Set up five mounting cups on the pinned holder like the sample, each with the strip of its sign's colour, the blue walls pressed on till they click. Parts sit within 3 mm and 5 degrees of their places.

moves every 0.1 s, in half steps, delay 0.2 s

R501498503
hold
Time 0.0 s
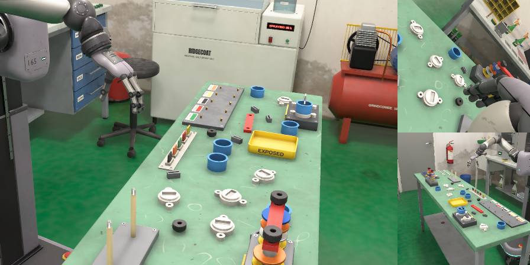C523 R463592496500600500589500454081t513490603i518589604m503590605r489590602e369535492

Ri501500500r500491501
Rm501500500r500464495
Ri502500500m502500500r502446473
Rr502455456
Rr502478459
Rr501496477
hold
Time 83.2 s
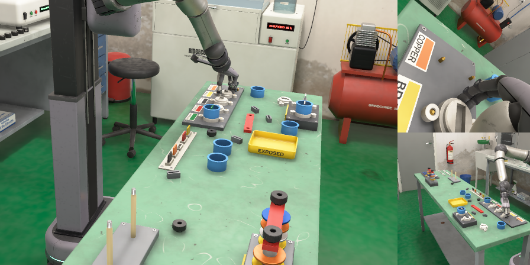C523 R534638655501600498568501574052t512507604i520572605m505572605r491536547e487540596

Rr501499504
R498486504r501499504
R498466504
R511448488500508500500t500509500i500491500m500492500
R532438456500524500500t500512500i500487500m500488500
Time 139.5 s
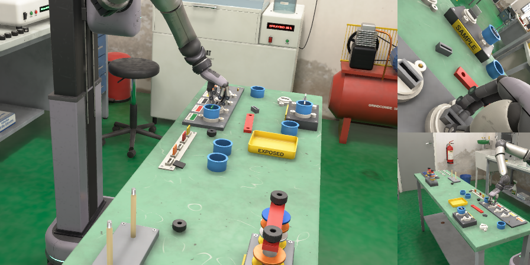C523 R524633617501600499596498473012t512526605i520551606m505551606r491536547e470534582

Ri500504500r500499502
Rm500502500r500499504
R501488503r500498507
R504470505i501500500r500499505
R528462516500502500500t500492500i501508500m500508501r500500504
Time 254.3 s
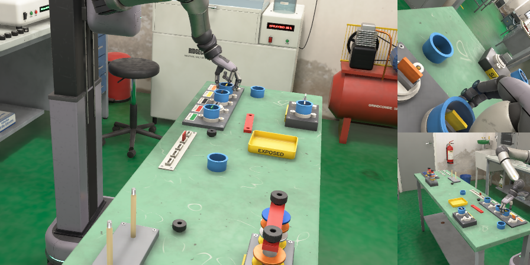C523 R534631655501600500597499475044t513510605i520566605m505566605r492536547e492542603

R499502502t502522496i498488498m500489498
R499506502t503535490i498482496m500483495r500500501
R499514502t504542486i498478495m500480494
R499524502501500503500t504543485i498477494m499478493
R499532502500500504500
R499538502502500505500t505542484r500501499
R500538500500500504500t505542484
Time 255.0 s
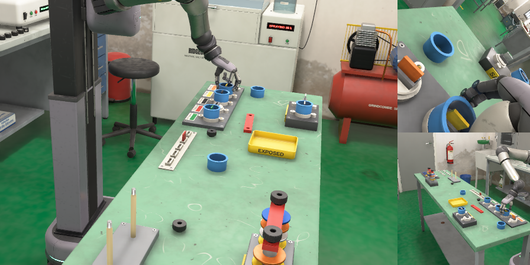C523 R534632655502600500597498475042t512511604i521565605m505566605r492536548e493542603

R500534500499500502500
R499530502
hold
hold
hold
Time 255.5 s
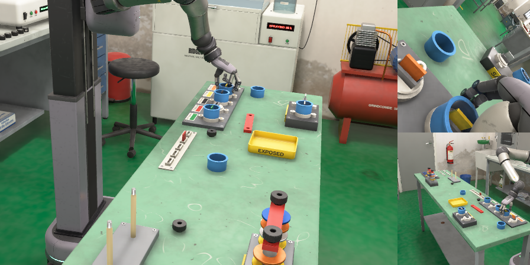C523 R534633655502600500597498475042t512510604i521564605m504565604r492537547e493543604

R497506501t504537489i498482496m501483495
R497486501t504532492i498484497m501485496e493492492
R499482502t503529494i498486498m501487497
Rt502526495i498487498m501488497
Rt502524496i498488498m501488498
Rt502523496m500489497
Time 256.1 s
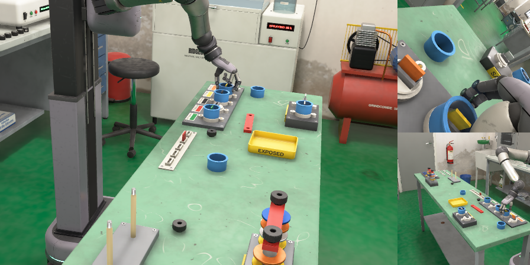C523 R534632655501600500597499475043t512510604i521565605m504565605r492537547e492543603

Rt502522496i498489498
Rm500489497
Rt502521497m500490498
R497504501i499490499
R497508501t501515498i499492499m500493498
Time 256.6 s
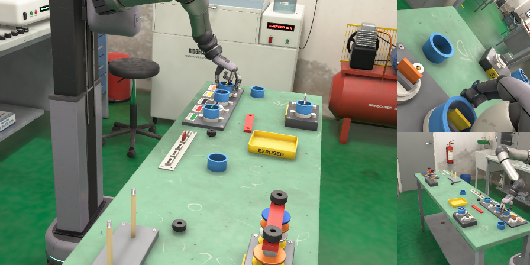C523 R534631655501600500597499475043t512509604i521565605m504565605r492537547e492542603

R497510501t500505500i500497500m500497500
Rt500499500i500501500m500501500
Rt500498500i500502500m500502500
Rt500497500i500503500m500503500
Rt500496500i500504500m500504500
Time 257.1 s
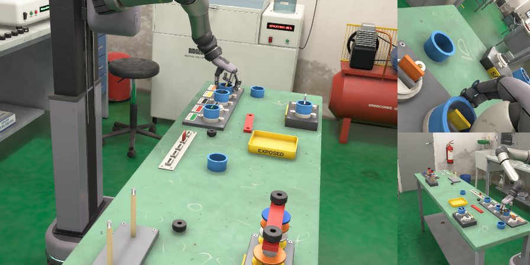C523 R534632655501600500597499475046t512507604i521566605m504566605r492537547e492543603

Rt500495500i499507500m501507500r500498504
Rt500497500r500499504
Rt501499500r500499504
Rt501501500r500499505
R499494502
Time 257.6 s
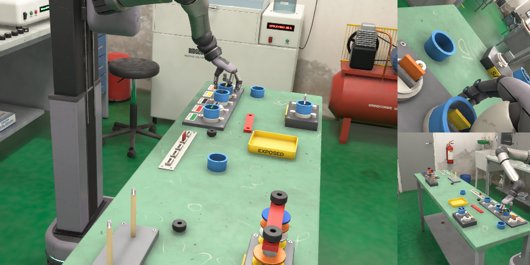C523 R534632655501600500597499475058t512503604i520574605m505574605r492535550e492543603

R499480502t500501500r500499504
R504462505t500498500i500503500m500503500
R524448515
R550446526
R586458542
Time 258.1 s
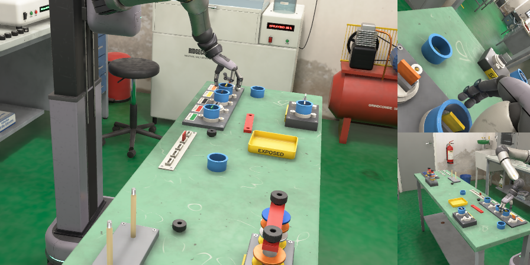C523 R534629655501600500597499475060t513503604i520576605m505576605r492534555e492541603

R613474556
R625488563
R621498562e540534579
R598506551500500500500e533540567
R571510537
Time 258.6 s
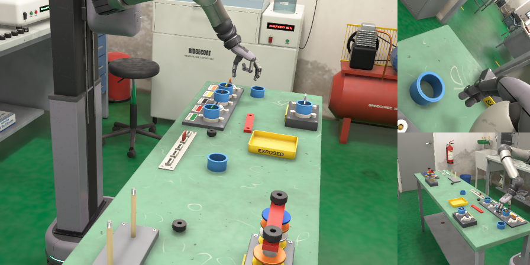C523 R553623664500600500597500475063t513502604i520577605m505577605r492534555e496539612

R541510521
hold
R506502505
hold
hold
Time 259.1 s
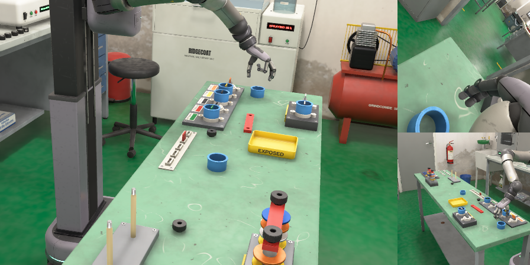C523 R564624669500600500597500475063t513502604i520577605m505577605r492534555e501545622

hold
hold
hold
R498500499
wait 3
R496530503
R495558502
R496570503
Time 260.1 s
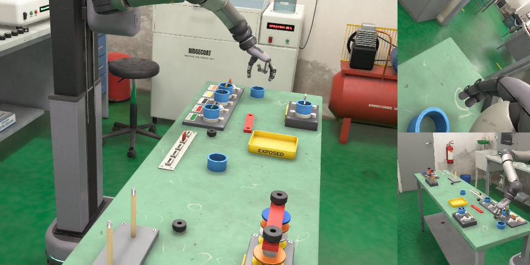C523 R564625669500600500597500475063t513502604i520577605m505577605r492534555e501545622

R496564503t500505500i500496500m500496500
R496544503i500490500m500489500
R497528501t500505500i500490500m500490500
Rt500505500i500496500m500495500
Rt500505500i500497500m500498500
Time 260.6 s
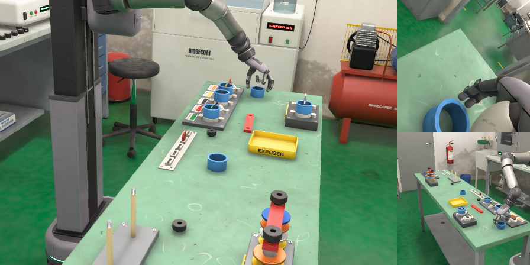C523 R564636670500600500597500475056t513505604i520573605m505574605r492534555e502551624

Rm500499500
R499500502t500502500m500498500
Rt500508500i499495500m500495499r500500499
Rt501515498i499492499m500492498r500500497
R499496502t501518498i499492499m500492498
R497476501t501519497i499490498m500491498
R492450503m500490498r500500498e493472483
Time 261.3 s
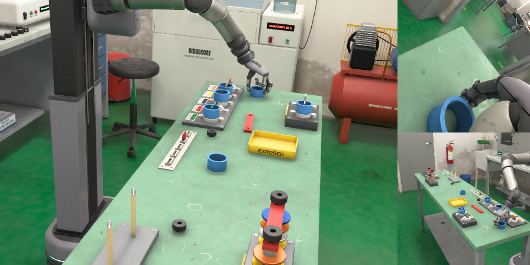C523 R564638669500600500597500475045t513509605i520567606m505566605r492534554e502553625

R470418505r500500498
R441402510r500500498
R402414519
R374444522m500491498r500500498e477440470
R376472522e482462477
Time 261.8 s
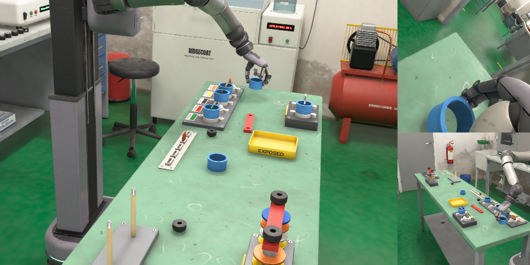C523 R561628670500600500597500475044t513510604i520566605m505566605r492534551e501546621

R397488516
R434496511r500501498
hold
hold
hold
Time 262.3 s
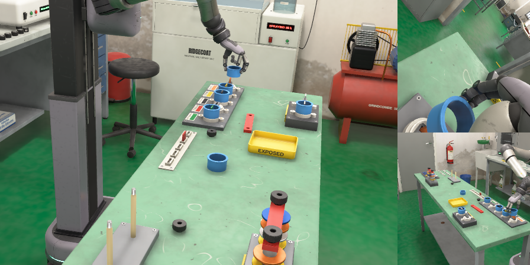C523 R540621673501600500597499475044t513510604i520566605m505566605r492534549e497537617

Rr499501499
hold
R499502502
R499516502
R500532500499500502500
R500546500
